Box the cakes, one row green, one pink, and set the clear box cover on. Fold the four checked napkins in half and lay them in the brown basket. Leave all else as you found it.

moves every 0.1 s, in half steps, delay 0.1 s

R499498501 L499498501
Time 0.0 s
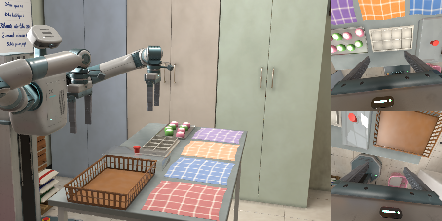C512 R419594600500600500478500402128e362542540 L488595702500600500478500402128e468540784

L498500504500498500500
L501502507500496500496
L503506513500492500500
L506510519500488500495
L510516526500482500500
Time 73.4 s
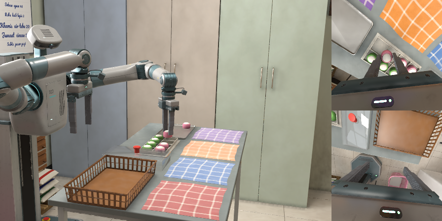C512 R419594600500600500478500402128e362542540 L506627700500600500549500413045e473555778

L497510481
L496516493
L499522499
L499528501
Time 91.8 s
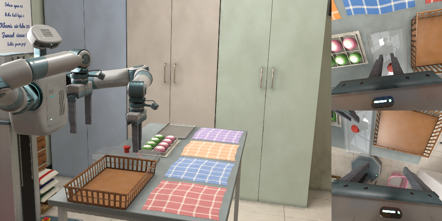C512 R419594600500600500478500402128e362542540 L471629636500600500473500404028e469557721

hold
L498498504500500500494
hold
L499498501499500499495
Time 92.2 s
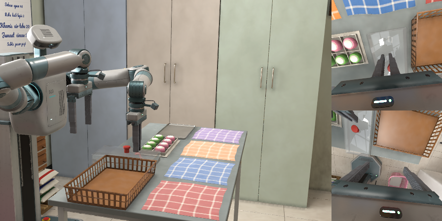C512 R419594600500600500478500402128e362542540 L471629636500600500473500404016e469557721

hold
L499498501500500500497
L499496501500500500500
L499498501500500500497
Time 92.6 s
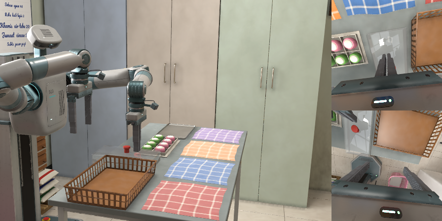C512 R419594600500600500478500402128e362542540 L471629636500600500473500404006e469557721

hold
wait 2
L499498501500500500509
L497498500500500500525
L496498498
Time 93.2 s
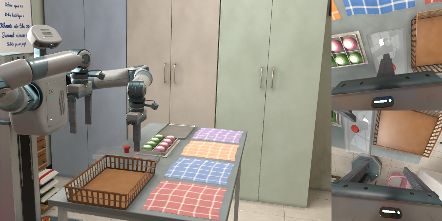C512 R419594600500600500478500402128e362542540 L471629636500600500473500404007e469557721

L496498496500500500517
L495498494
L493498493500500500508
L492496494
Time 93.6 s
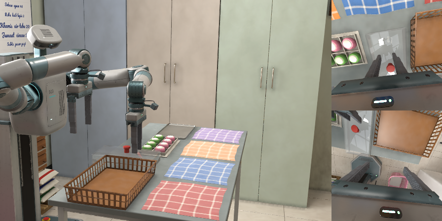C512 R419594600500600500478500402128e362542540 L471629635500600500473500404042e469557720

L492496497
L490498501
L487498503
L481498506
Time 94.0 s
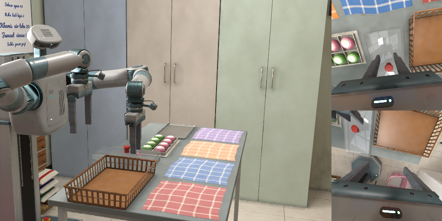C512 R419594600500600500478500402128e362542540 L470628634500600500473500404050e468557719

L475498508
L468500509
L467500511500498500500
L464500511
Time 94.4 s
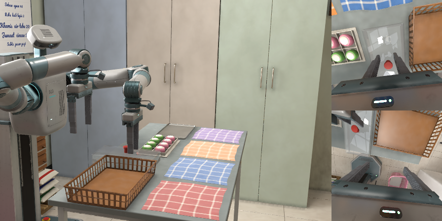C512 R419594600500600500478500402128e362542540 L467629634500600500473500404050e468556720

L468500509
L473498508
L481498506
L487498503
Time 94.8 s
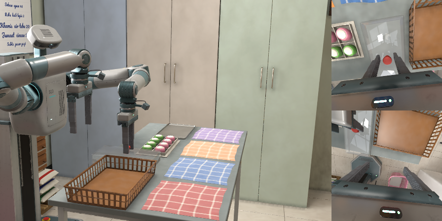C512 R419594600500600500478500402128e362542540 L462629636500600500473500404050e469556720

hold
hold
L497498503
hold
hold
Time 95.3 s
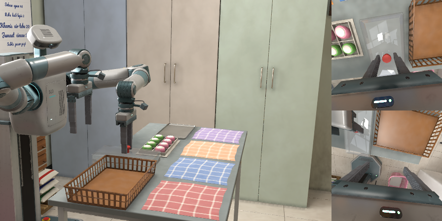C512 R419594600500600500478500402128e362542540 L460629636500600500473500404050e469556720

L500498503500500500497
L499498501500500500496
hold
L497498503500500500497
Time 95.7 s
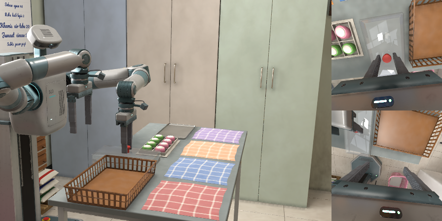C512 R419594600500600500478500402128e362542540 L460629636500600500473500404046e469556720

hold
L500498503500500500497
L500498503
L499498501500500500497
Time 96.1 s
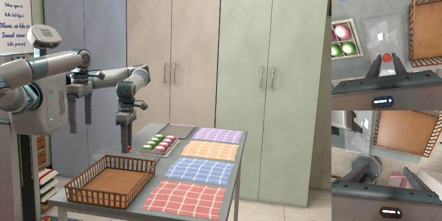C512 R419594600500600500478500402128e362542540 L460629636500600500473500404040e469556720

hold
L499498501500500500497
hold
L500498503499500499497
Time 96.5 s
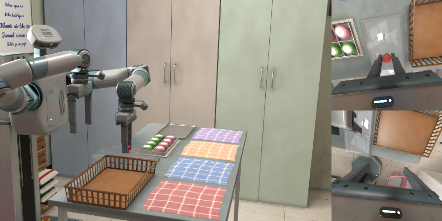C512 R419594600500600500478500402128e362542540 L460629636500600501473501404034e469556720

hold
hold
hold
hold
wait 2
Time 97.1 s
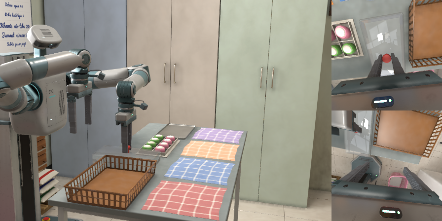C512 R419594600500600500478500402128e362542540 L460629636501600500473500404032e469556720

L498498504
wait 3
L500496503500500500497
L500492503499500501496
L499486501499500501508
L499478501
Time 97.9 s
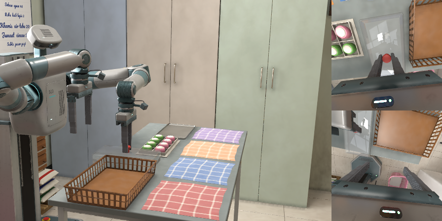C512 R419594600500600500478500402128e362542540 L460629636500600500473500404031e469556721

L497472503
L497468503
L497466503
L500466503501500501500
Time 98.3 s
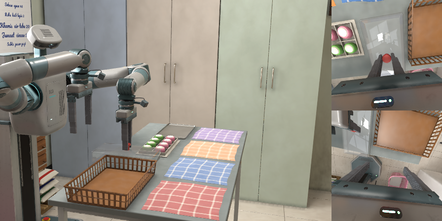C512 R419594600500600500478500402128e362542540 L460625636500600499473499404032e469554721

L501462504
L503458503
L505452506
L507450507
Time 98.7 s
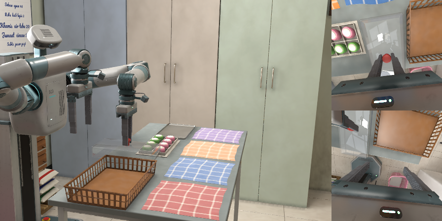C512 R419594600500600500478500402128e362542540 L461620636499600500473500404032e468551721

L507454507
L507464507e496478504
L502476506
L501486504
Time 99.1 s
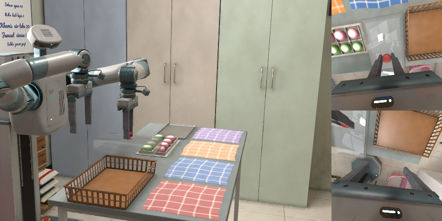C512 R419594600500600500478500402128e362542540 L462613637499600500473500404032e467547722

hold
hold
hold
L500498506499498499500
L502498509499494499500
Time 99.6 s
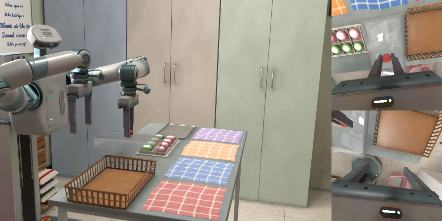C512 R419594600500600500478500402128e362542540 L462612637499600500473500404032e467546722

L505496514500490500500
L509496519500486500500
L511496525500482500500
L517496531500476500500
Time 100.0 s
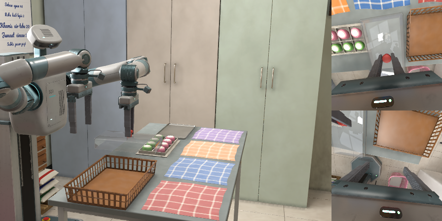C512 R419594600500600500478500402128e362542540 L463612639499600500478500403032e468546724

L519496537500472500500
L523496541500468500500
L524496543500466500500
L527496546500464500500
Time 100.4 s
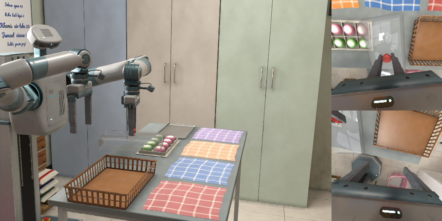C512 R419594600500600500478500402128e362542540 L466612643500600500492500400032e469545729

L527494548500462500500
L528494550499460499500
L528494550499458499500
L529496551500458500500
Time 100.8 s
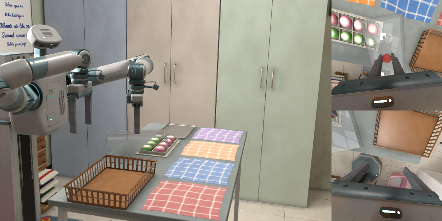C512 R419594600500600500478500402128e362542540 L471612650500600500512500401032e471544736

L528496550500460500500
L528498550500460500500
L525498550501462499500
L526496547501464499500
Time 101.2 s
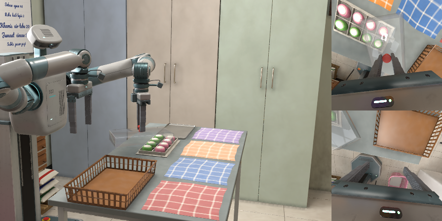C512 R419594600500600500478500402128e362542540 L475611658500600499534499406032e472543744

L524496545500466500500e501492534
L524496543500466500500
L524498545500464500500
L526500547500462500500
